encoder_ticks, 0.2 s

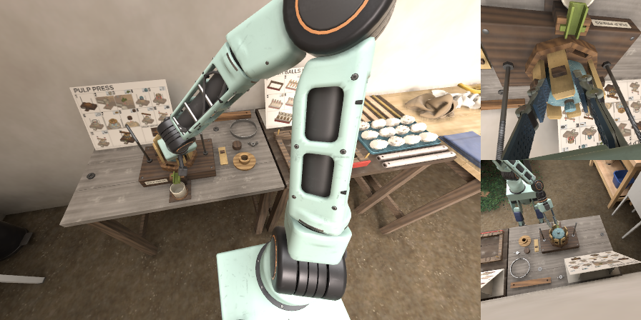R joints 17 26 60 129 -95 29 -83, 473 271 165, 55 22 -80, -37 93 0, 41. Torso joints 337. Base. Camera -5 121 668, 62 -12 -78, -19 -98 0
2239,2340,2736,3521,970,2378,1101,41,337,0,0,2048

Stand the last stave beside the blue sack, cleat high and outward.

2269,2306,2763,3530,1020,2361,1065,42,337,0,0,2048
